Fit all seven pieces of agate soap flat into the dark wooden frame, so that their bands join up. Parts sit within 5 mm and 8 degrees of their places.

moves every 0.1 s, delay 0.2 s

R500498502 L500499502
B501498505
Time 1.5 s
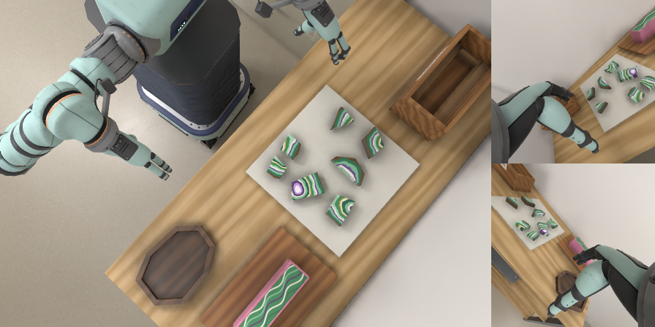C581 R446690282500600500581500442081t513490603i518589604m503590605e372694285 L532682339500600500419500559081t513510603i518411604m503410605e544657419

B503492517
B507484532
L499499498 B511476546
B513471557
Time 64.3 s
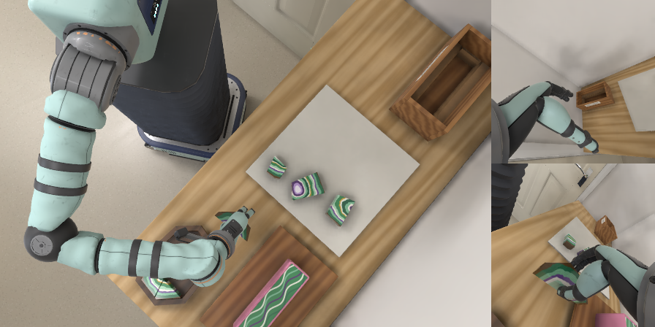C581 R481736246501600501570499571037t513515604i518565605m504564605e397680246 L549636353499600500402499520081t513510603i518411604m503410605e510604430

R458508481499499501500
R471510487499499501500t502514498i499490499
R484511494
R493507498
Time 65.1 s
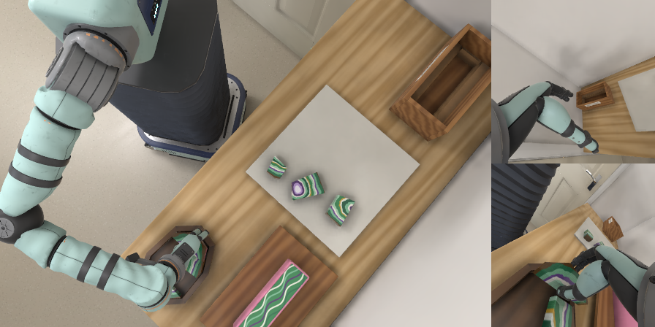C581 R462742236500600500569500573037t513515605i517565605m504564605e386681251 L549636353499600500402499520081t513510603i518411604m503410605e510604430

R498504501500499500500
R498511501500498500500
R499514501
R499514501
R499511501
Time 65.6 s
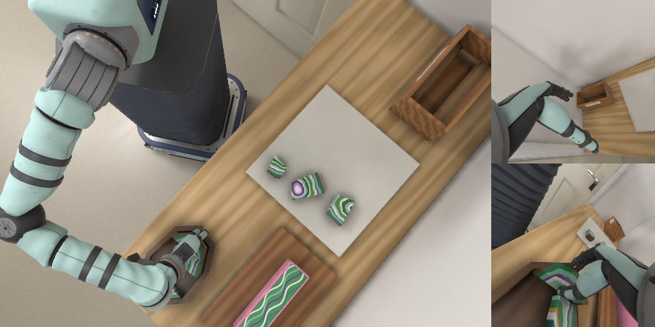C581 R462746236500600500568500574037t513515605i517565605m504564605e387684252 L549636353500600500402500520081t513510603i518411604m503410605e510604430

R500507502
R499503502
hold
hold
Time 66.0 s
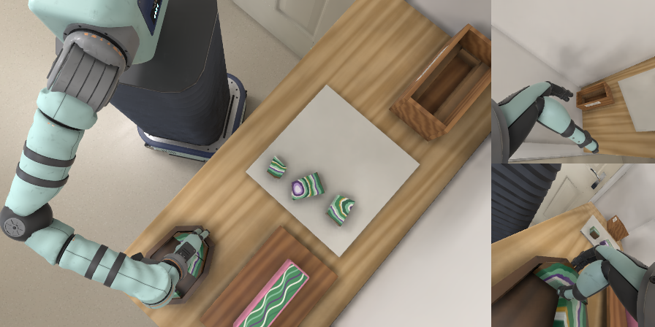C581 R462751237500600500568500574037t513515605i517565605m504564605e388687252 L549636353500600500402499520081t513510603i518411604m503410605e510604430

R499499501t501507499i500495499m500498500
Rt501500500i500499500m500499500
Rt500499500i500501500m500501500
Rt500499500i500502500m500502500
Rt500498500i500502500m500503500
Rt500497500i500503500m500503500
Rt500496500i500503500m500503500
Ri500501500
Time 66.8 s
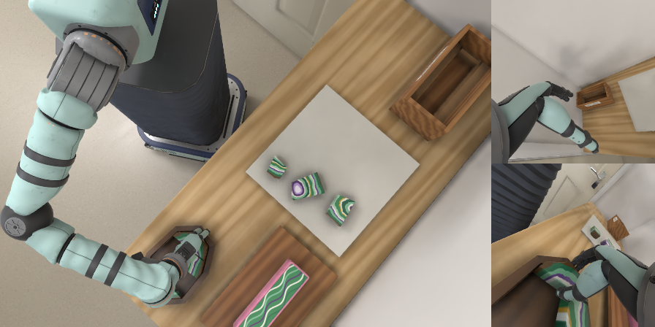C581 R462751236500600500568500574043t513512605i518569605m504567605e388687252 L549636353500600500402499520081t513510603i518411604m503410605e510604430

hold
Rm500501500
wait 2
R500491501t500494500i500505500m500506500
R501483502
R507475509m500505500
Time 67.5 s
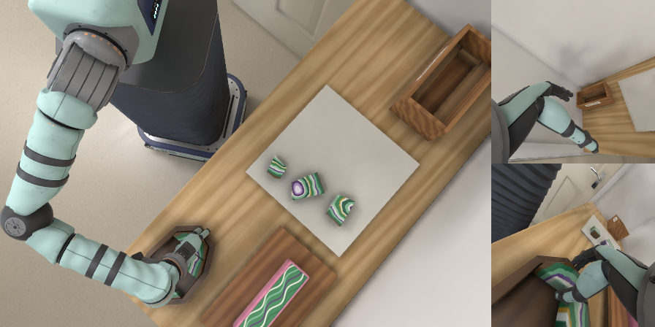C581 R462751237500600500568500574048t513509605i518570606m504569605e388686252 L549636353500600500402499520081t513510603i518411604m503410605e510604430

R517470516i500502500
R529477527500499500500
R540486537500498500500
R544493541500498500500
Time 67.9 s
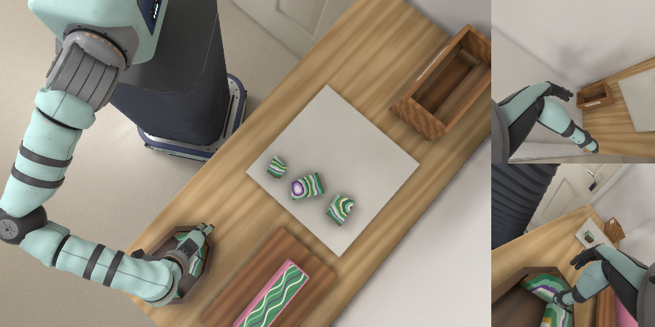C581 R467740241500600500567500574059t513503605i518575606m504575605e390681249 L549636353500600500402500520081t513510603i518411604m503410605e510604430

R545497541501498499500
R545498541501498499500
R545498542500498499500
R546498542500498499500
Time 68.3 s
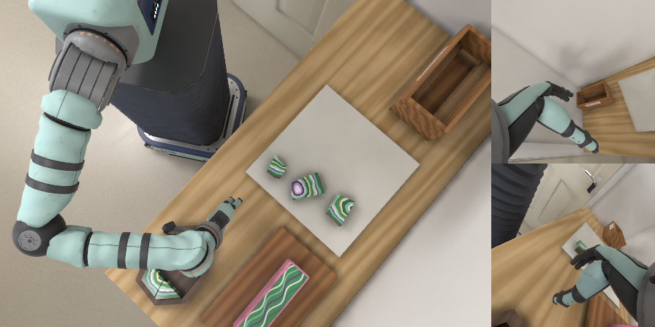C581 R487739259499600500565500576059t513503605i518575606m504575605e405682244 L549636353500600500402499520081t513510603i518411604m503410605e510604430

R545499542e547524501
R541502539501499499500e545527506
R536506533
R524510523500499499500
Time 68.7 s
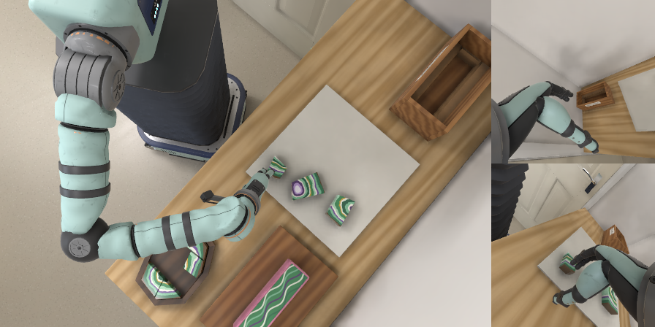C581 R506739277499600500563501577059t513503605i518575606m504575605e425691244 L549636353500600500402500520081t513510603i518411604m503410605e510604430

R512511513
R504506506
hold
hold
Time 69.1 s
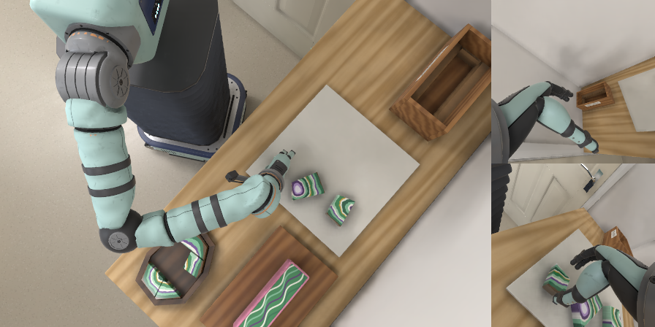C581 R515744285500600500563500578059t513503605i518575606m504575605e433697247 L549636353500600500402499520081t513510603i518411604m503410605e510604430

hold
R500499502
hold
R499499501
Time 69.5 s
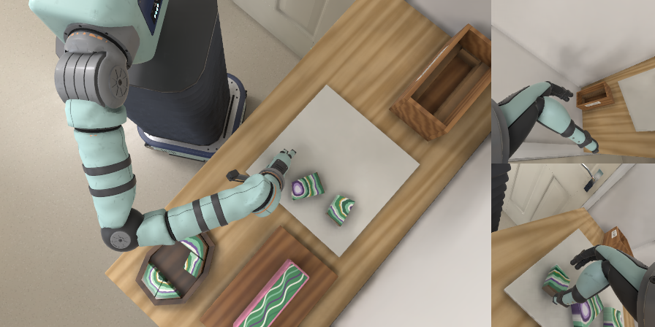C581 R516744285500600500563500578059t513503605i518575606m504575605e433697247 L549636353500600500402499520081t513510603i518411604m503410605e510604430

R499503501
R500508501
R500512501
R499513501
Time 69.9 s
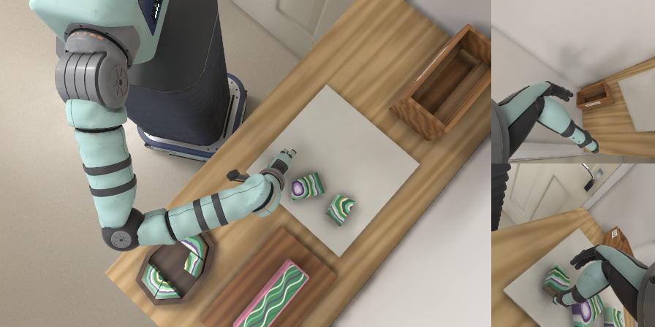C581 R516746285500600500562500578059t513503605i518575606m504575605e433699247 L549636353500600500402499520081t513510603i518411604m503410605e510604430

R499511501
R499508502
R499504502
hold
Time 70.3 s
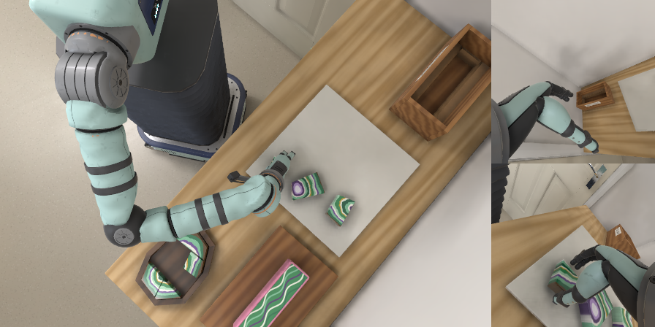C581 R516751285500600500562500578059t513503605i518575606m504575605e433702249 L549636353500600500402499520081t513510603i518411604m503410605e510604430

hold
hold
Rt500504500i500496500m500494500
Rt500510500i500490500m500489500
Rt500511500i500489500m500489500
